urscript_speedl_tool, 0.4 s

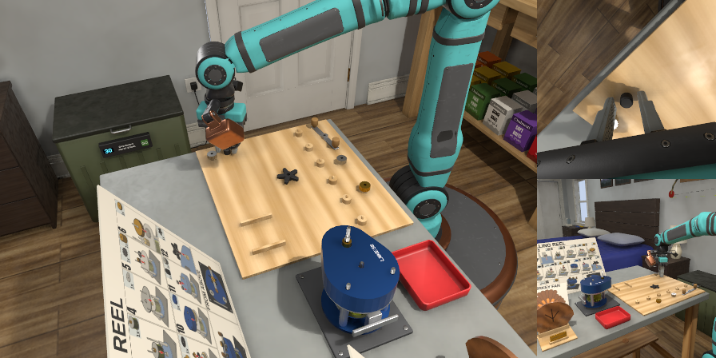R -134 634 839, 0 100 0, 98 0 -18, 32. Camera 1510, -3 66 75, 100 4 0

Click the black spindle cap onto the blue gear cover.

speedl(in_tool([-0.001, 0.000, 0.001, 0.00, 0.00, 0.00]), a=5)
rq_move(181)
